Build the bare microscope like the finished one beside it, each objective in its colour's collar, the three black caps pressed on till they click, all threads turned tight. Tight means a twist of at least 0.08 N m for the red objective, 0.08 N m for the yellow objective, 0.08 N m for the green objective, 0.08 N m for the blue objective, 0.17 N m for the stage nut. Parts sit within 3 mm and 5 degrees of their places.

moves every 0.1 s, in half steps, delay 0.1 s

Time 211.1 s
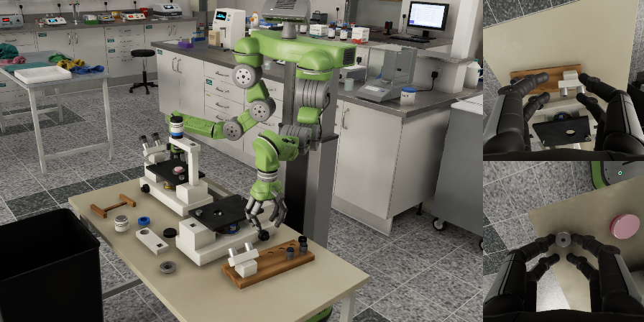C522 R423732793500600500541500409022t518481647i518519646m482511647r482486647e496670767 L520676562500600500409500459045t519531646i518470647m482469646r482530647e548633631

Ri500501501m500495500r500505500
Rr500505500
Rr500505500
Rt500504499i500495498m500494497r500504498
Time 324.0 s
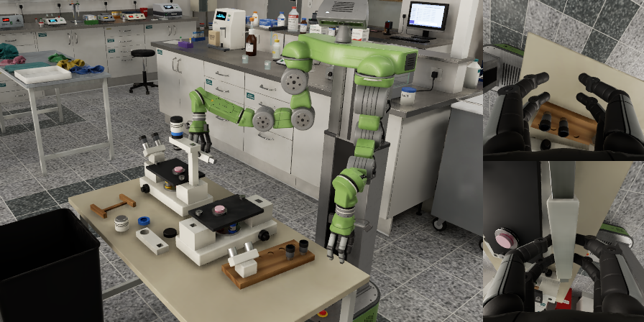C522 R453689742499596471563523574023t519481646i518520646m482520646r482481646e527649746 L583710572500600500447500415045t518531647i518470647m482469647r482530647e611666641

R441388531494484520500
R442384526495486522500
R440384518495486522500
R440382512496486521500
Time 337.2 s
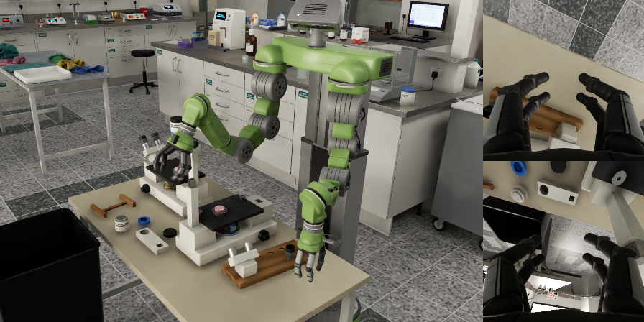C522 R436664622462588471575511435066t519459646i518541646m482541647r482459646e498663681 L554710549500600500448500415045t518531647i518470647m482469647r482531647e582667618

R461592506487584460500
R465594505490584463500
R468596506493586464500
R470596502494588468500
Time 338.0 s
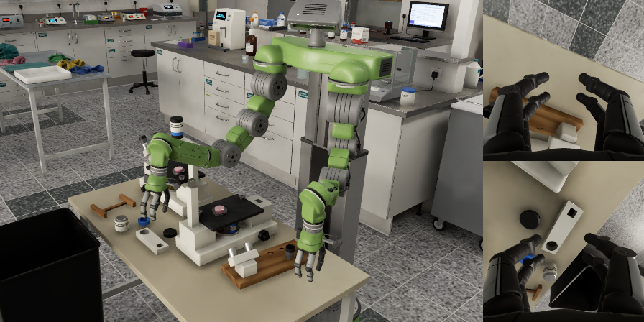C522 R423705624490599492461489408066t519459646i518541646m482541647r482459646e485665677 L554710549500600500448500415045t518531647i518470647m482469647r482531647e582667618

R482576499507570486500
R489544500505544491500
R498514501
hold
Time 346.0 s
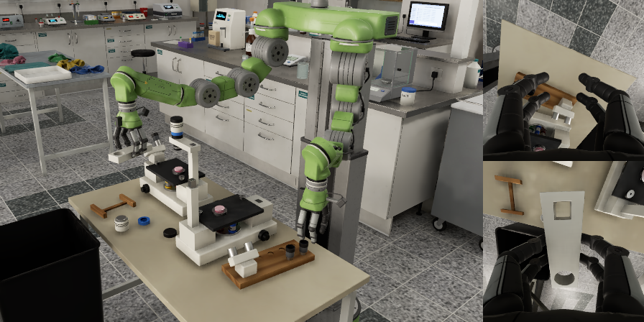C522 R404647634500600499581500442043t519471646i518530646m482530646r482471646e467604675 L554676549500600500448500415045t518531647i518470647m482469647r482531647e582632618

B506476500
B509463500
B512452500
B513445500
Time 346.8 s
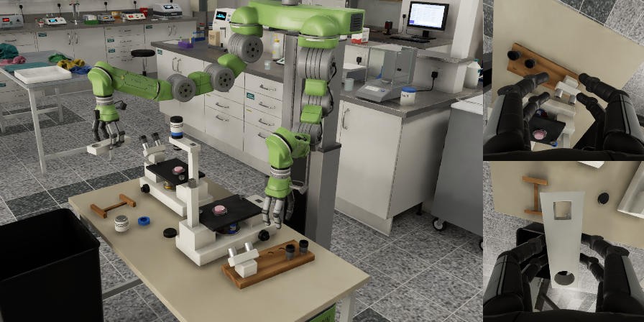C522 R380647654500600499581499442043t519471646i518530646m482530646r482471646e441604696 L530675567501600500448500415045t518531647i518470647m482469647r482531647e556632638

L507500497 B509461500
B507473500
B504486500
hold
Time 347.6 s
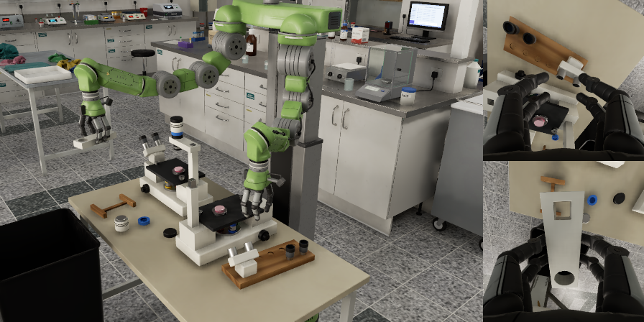C522 R364646665500600500582500442043t519471646i518530646m482530646r482471646e427604707 L514676580500600500448500415045t518531647i518470647m482469647r482531647e542632649

hold
hold
hold
hold
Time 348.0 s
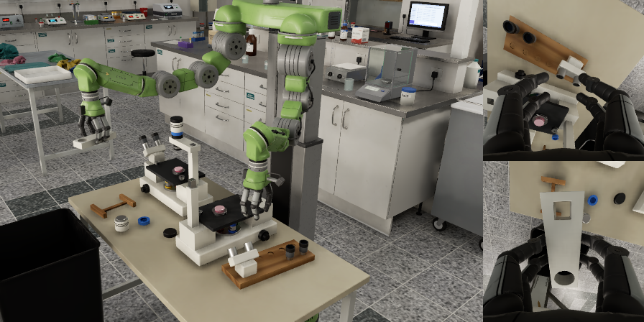C522 R363647666500600499581499442043t519471646i518530646m482530646r482471646e426604707 L513675580500600500448500415045t518531647i518470647m482469647r482531647e542632649

R537494486501476502500
R568494470501452502500
R591496459502434499500
R601496455502426499500
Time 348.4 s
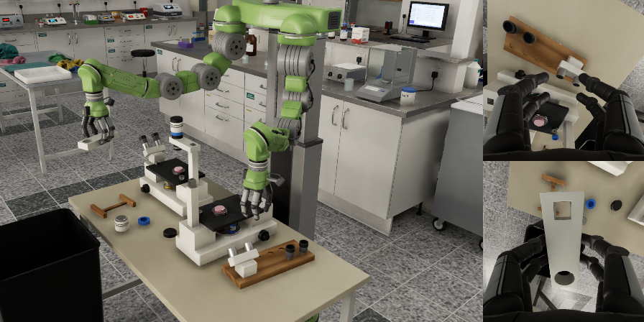C522 R369646663499600500590500456043t519471646i518530646m482530646r482471646e430606706 L514676580500600500448500415045t518531647i518470647m482469647r482531647e542632650

R606498453500424500500
R603498452499424498500
R603498452501422497500
R603500452502422499500
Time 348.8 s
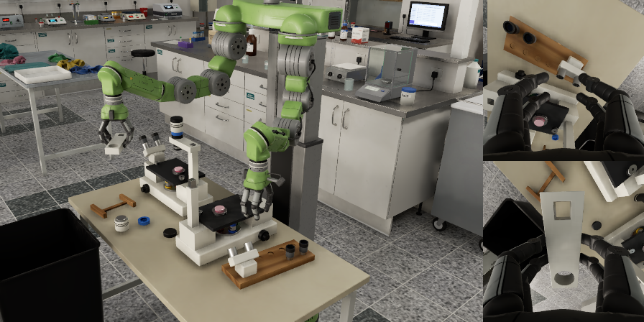C522 R389646653499600500600501506043t519471646i518530646m482530646r482471646e443609704 L514675580500600500448500415045t518531647i518470647m482469647r482531647e542632650

R603500452500422500500
R602500453499424498500
R602498455501424497500
R602500455501424497500
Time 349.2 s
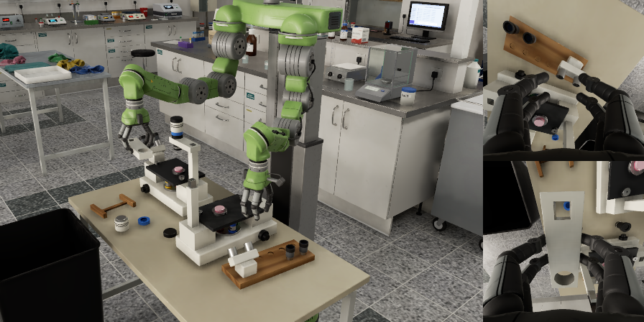C522 R410647643499600500582501558043t519471646i518530646m482530646r482471646e455609702 L514676580500600500448500415045t518531647i518470647m482469647r482531647e542632649

R602498455499424498500
R601498455500424500500
R601498457500426500500
R601498457499426498500
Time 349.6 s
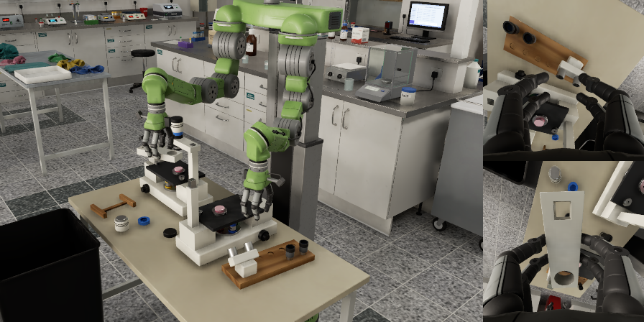C522 R431647633500600501539500592043t519471646i518530646m482530646r482471646e465607699 L514676580500600500448500415045t518531647i518470647m482469647r482531647e542632649

R601498457499424498500
R600502460499424498500
R602508459499424498500
R599514462499426498500
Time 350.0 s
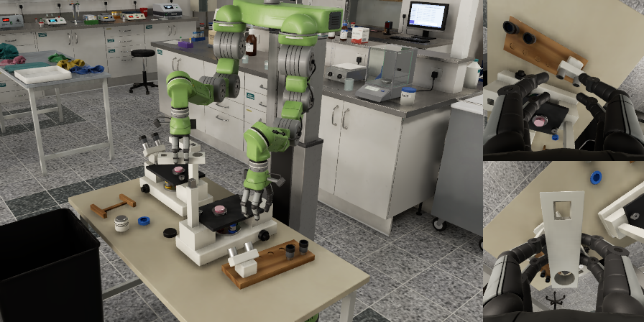C522 R452648623500600501486499599043t519471646i518530646m482530646r482471646e473605695 L514676580500600500448500415045t518531647i518470647m482469647r482531647e542632649

R588516467497434499500e537484484 Le499502498
R572518475497446499500
R542512486497468499500
R514504498
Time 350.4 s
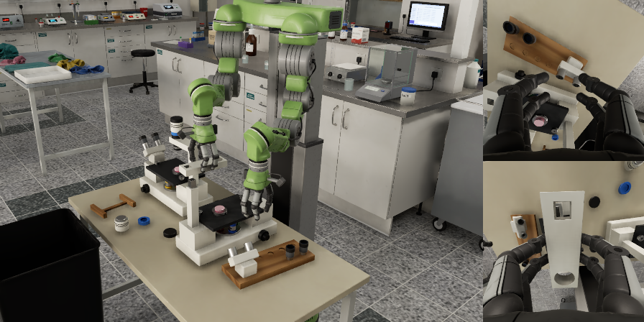C522 R470652616500600501442499581043t519471646i518530646m482530646r482471646e481603691 L514675580500600500448500415045t518531647i518470647m482469647r482531647e542632649

hold
hold
hold
hold
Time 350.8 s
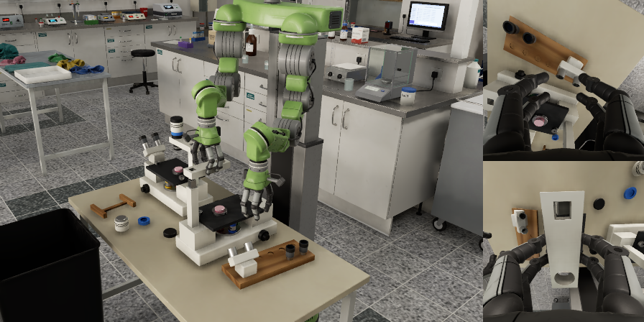C522 R472653615500600500438500578043t519471646i518530646m482530646r482471646e482603691 L514676580500600500448500415045t518531647i518470647m482469647r482531647e542632649

R500496504
hold
R497496503
hold
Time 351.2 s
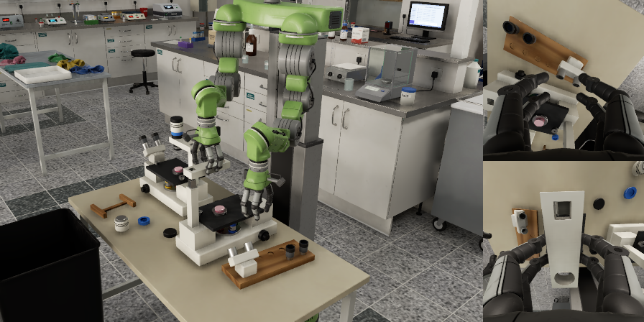C522 R472653615500600500438500578043t519471646i518530646m482530646r482471646e482604691 L514676580500600500448500415045t518531647i518470647m482469647r482531647e542632649

hold
hold
R502500504501500502500
R501504506
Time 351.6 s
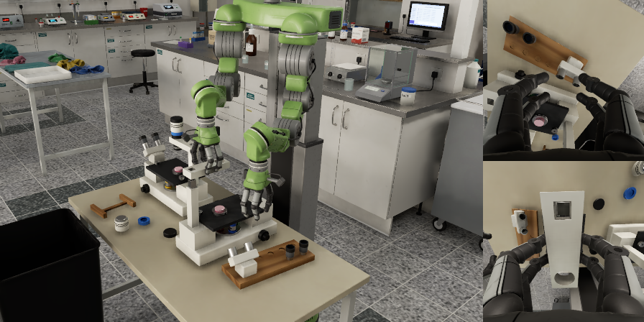C522 R472653615500600500438500578043t519471646i518530646m482530646r482471646e481603691 L514676580500600500448500415045t518531647i518470647m482469647r482531647e542632649

R501510506
R500514504
R499514503
R499512503
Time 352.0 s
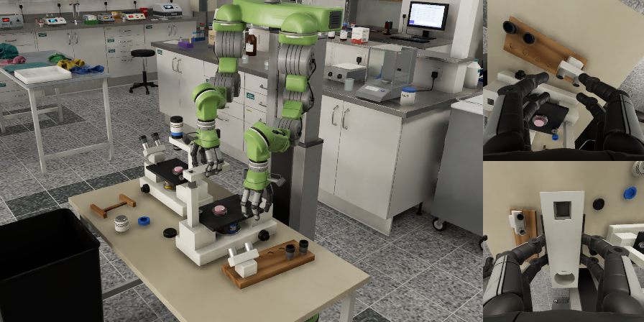C522 R472656615500600501438499578043t519471646i518530646m482530646r482471646e482605691 L514676580500600500448500415045t518531647i518470647m482469647r482531647e542632649

R502508504
R502506504
hold
hold
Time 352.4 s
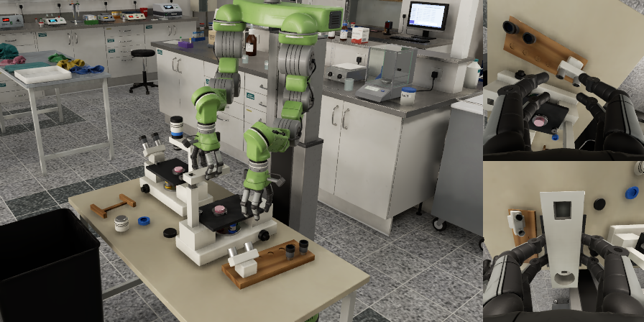C522 R472658615500600501438499578043t519471646i518530646m482530646r482471646e482606691 L514676580500600500448500415045t518531647i518470647m482469647r482531647e542632649

hold
R500504504
R502514504
R502520504
R502518504
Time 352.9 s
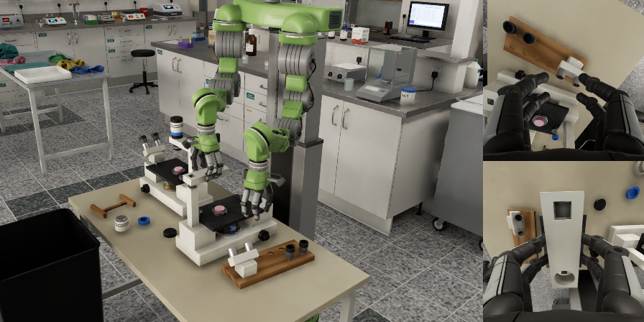C522 R472660615500600500438499578043t519471646i518530646m482530646r482471646e482607691 L514676580500600500448500415045t518531647i518470647m482469647r482531647e542632649

R500514504
R500512504t500525491i500463485m500463485r500535486
Rt500509498i500486497m500486497r500513497
Rt500499500i500500501m500500501r500500501
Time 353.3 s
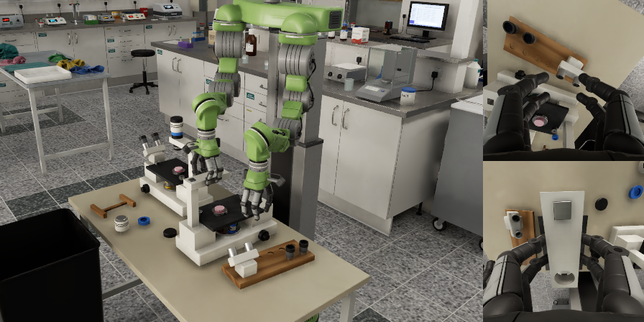C522 R472663615500600501438499578043t519471646i518530646m482530646r482471646e482609692 L514676580500600500448500415045t518531647i518470647m482469647r482531647e542632649

Rt500499500i500501500m500501500r500499500
Rt500499500i500501500m500501500r500499500
Rt500499499i500502499m500501499r500499499
Rt500495500i500505500m500505500r500495500
Rt500490500i500509500m500509499r500490500
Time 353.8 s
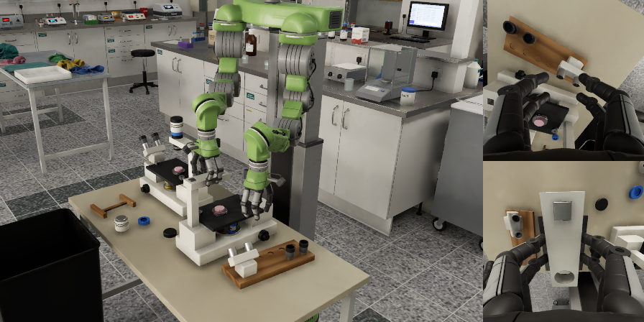C522 R472664615500600500438499578049t519468646i518533647m482533647r482468647e482609692 L514676580500600500448500415045t518531647i518470647m482469647r482531647e542632649

Rt500492501i500507500m500507500r500492500
hold
Rt500499500
hold
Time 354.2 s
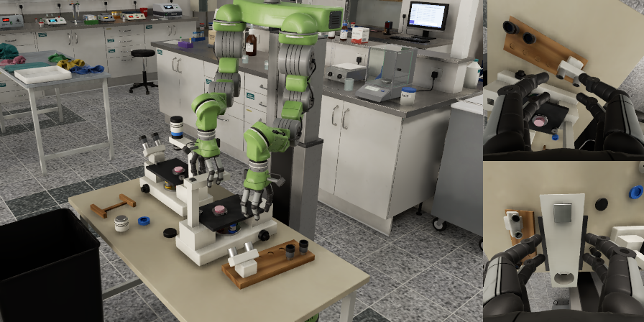C522 R472664615500600501438499578066t519459647i518541646m482541647r482459646e482609692 L514676580500600500448500415045t518531647i518470647m482469647r482531647e542632649

hold
R501476502
R500450504t500503500i500497500m500497500r500503500
R493436523500504500500t500508500i500492500m500492500r500508500
R484442549500514500500t500504500i500495500m500495500r500505500
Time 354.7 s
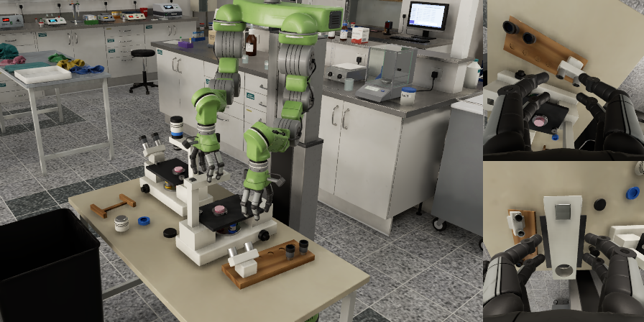C522 R471657616500600500438500578063t519461647i518540646m482539647r482460646e482607691 L514676580500600500448500415045t518531647i518470647m482469647r482531647e542632649

R477458582500538500500t500515498i500479496m500479496r500521496
R477482611500560500500t500503500i500497500m500497500r500503500
R488520621502572499500t500506499i500492499m500491499r500508499
R502550617502576499500t500498501i500504502m500505502r500495502e513568597 Le499498498
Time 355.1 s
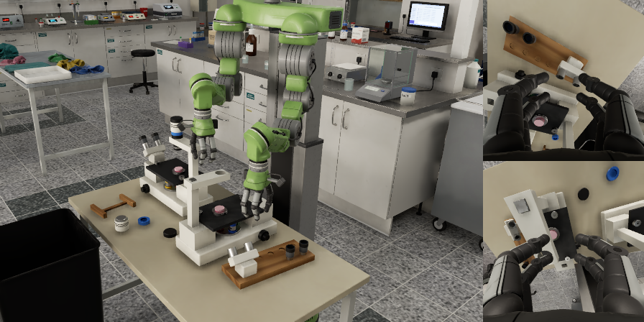C522 R467651633500600499464501593041t519471646i518528645m482527646r482473645e481607704 L514676580500600500448500415045t518531647i518470647m482469647r482531647e542632649

R518576604503578501500i500503501m500503501r500497501
R529592590503578501500
R539602577502576499500m500502500
R542608569502576499500
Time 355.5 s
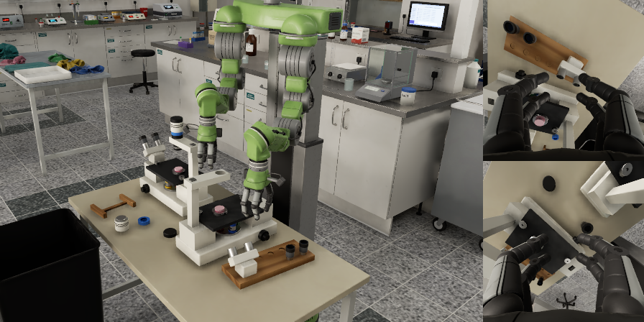C522 R471666653499600499518501598044t519470647i518530647m482530647r482470647e485623724 L514675580500600500448500415045t518531647i518470647m482469647r482531647e542632649

R543610562502576499500
R541612558502576499500
R532614558500576500500
R523610557499574498500
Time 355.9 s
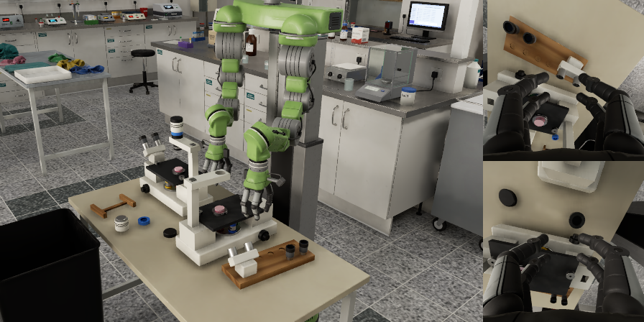C522 R480689665499600500565500576045t519470647i518530647m482530647r482470647e488639738 L514675580500600500448500415045t518531647i518470647m482469647r482531647e542632649

R508592553499564498500
R496572545500550500500
R492540527498530501500
R496514511
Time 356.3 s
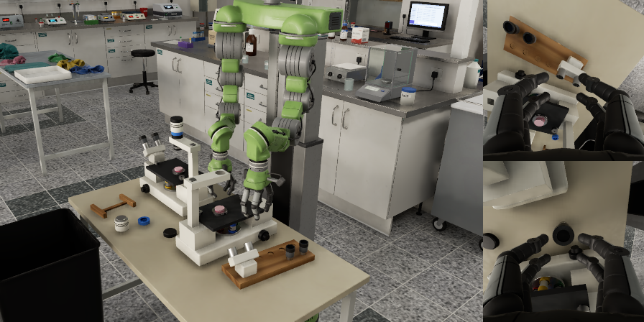C522 R481707674500600501590500543045t519470647i518530647m482531647r482470647e489647750 L514675580500600500448500415045t518531647i518470647m482469647r482531647e542632649

R501500502
hold
R501502502
R501522502
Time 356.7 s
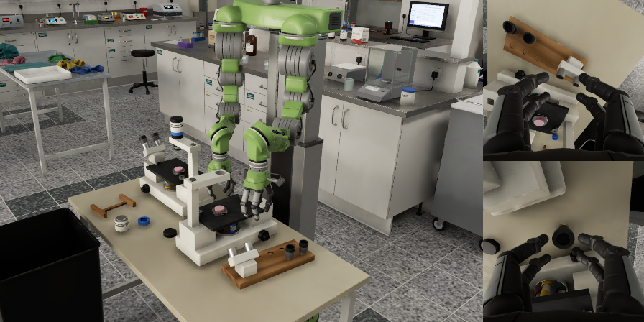C522 R481708675500600500591500541045t519470647i518530647m482531647r482470647e489647752 L514676580500600500448500415045t518531647i518470647m482469647r482531647e542632649

R501542502
R501552502
R501548502
R499532503
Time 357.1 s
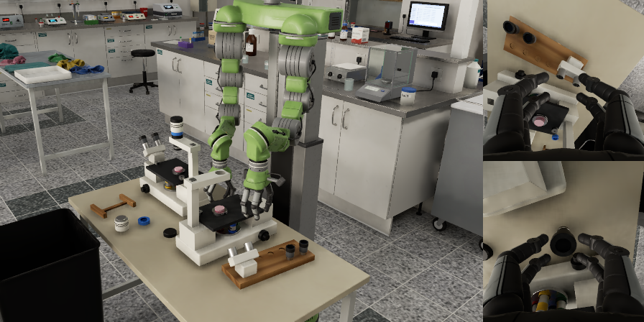C522 R481715675500600500591500541045t519470647i518530647m482531647r482470647e489649751 L514675580500600500448500415045t518531647i518470647m482469647r482531647e542632649

R501512502500500500500
hold
Rt500503500i500497500m500497500r500503500
Rt500505500i500495500m500495500r500505500
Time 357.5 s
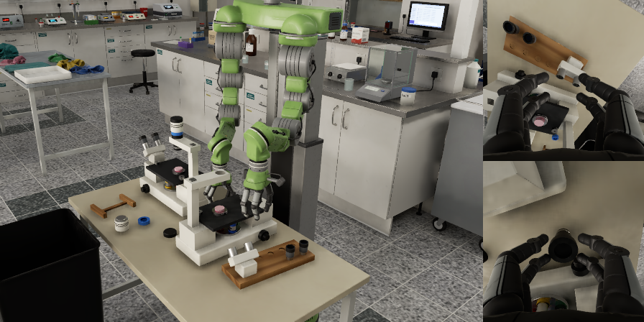C522 R481719675500600500591500541044t519470647i518530647m482530647r482470647e489650751 L514676580500600500448500415045t518531647i518470647m482469647r482531647e542632649

Rt500505500i500495500m500494500r500505500
Rt500505500i500495500m500494500r500505500
Rt500505500i500495500m500494500r500505500
Rt500505500i500495500m500494500r500501500
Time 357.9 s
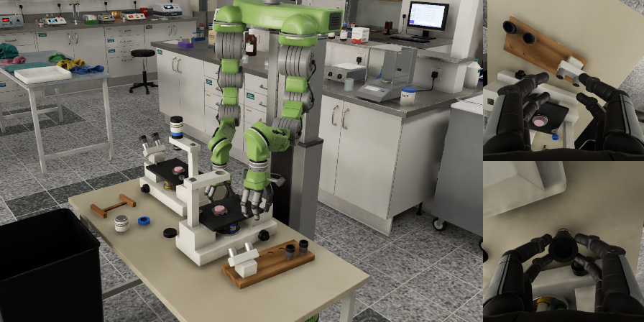C522 R480719675500600500591500541033t519476647i518525647m482524647r482475647e489650751 L514676580500600500448500415045t518531647i518470647m482469647r482531647e542632649

Rt500506498i500492498m500491497r500509498
Rt500519492i500473489m500472488r500528489
Rt500531484i500458476m500457475r500544475
R501498502t500534481i500454470m500454470r500547470
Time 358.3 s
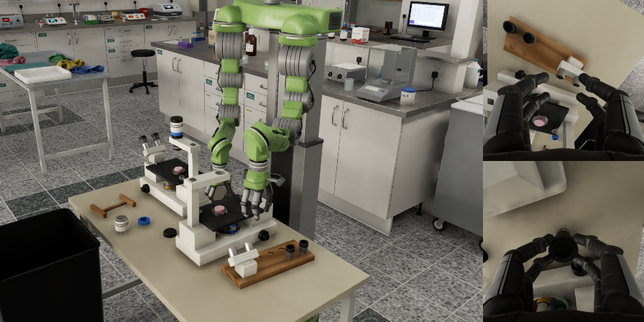C522 R480719675500600500591500541027t519479646i518522646m482521646r482477646e489650751 L514676580500600500448500415045t518531647i518470647m482469647r482531647e542632649

Rt499532482i500454471m500455471
Rt497531484i500456473r500544473
Rt497530484m500457472
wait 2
R501484502
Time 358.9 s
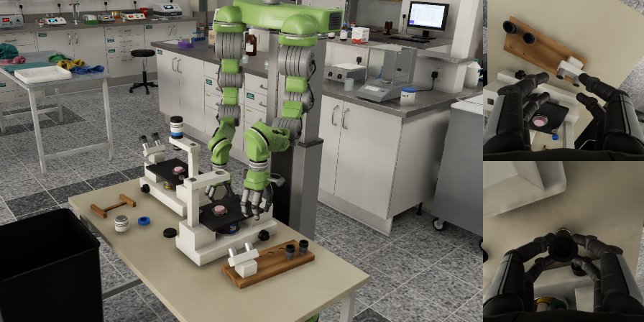C522 R480719675500600500591500541023t521481645i518521645m482519646r482480645e489650751 L514676580500600500448500415045t518531647i518470647m482469647r482531647e542632649

R500468500500502500500
R495446494498512501500
R491428484498524501500
R484406468498536501500
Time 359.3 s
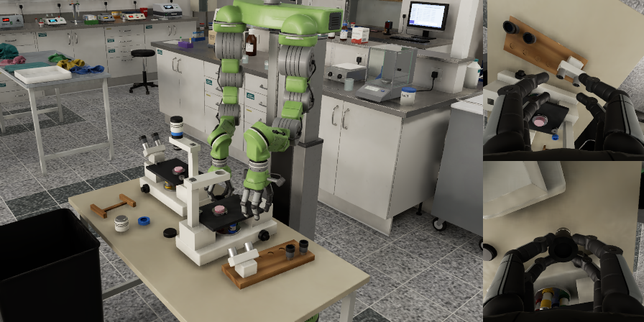C522 R480712674499600499593501536023t521481645i518521645m482519646r482480645e489649751 L514675580500600500448500415045t518531647i518470647m482469647r482531647e542632649

R476394456500544500500
R469388446500546500500e489466431 Le500502500
R468388442498548501500
R467390440498548501500
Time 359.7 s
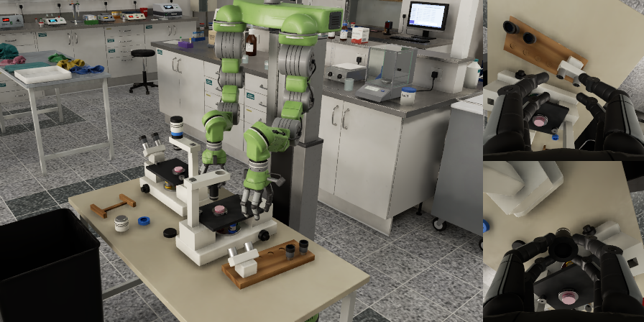C522 R474690664499600499600501507023t521481645i518521645m482519646r482480645e488644741 L514675580500600500448500415045t518531647i518470647m482469647r482531647e542632649

R467392440498548501500
R469390439498546501500i501456473m501457472r501543473
R472392438498546501500i501456473m501457472r501543473
R476392436498546501500i501456473m501457472r501543473
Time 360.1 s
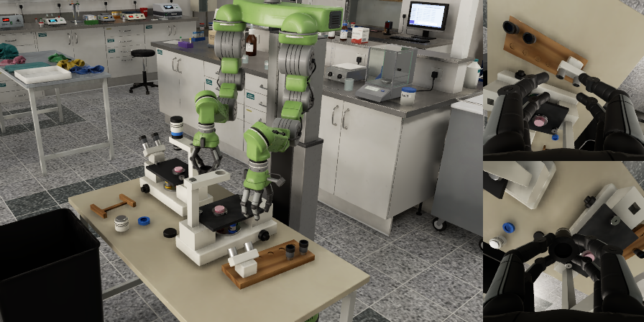C522 R468668651498600498596501473023t521481645i518521645m482519646r482480645e484634725 L514676580500600500448500415045t518531647i518470647m482469647r482531647e542632649

R482392434498546501500t497530484i502456473m502457472r502543473
R493394431496546502500i502456473m502457472r502543473
R510400428496546502500i502456473m502457472r502543473
R542422431496546500500i502456473m502457472r502543473
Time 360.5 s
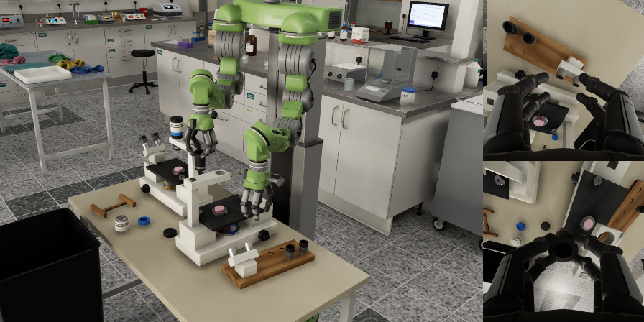C522 R465647637497600498582501443023t520481645i518521645m482519646r482480645e481616710 L514676580500600500448500415045t518531647i518470647m482469647r482531647e542632649

R570448436496544500500i502456473m502457472r502543473
R580482453497532499500i502456473m502457472r502543473
R571504473497520499500i502456473m502457472r502543473
R544510491i502456473m502457472r502543473
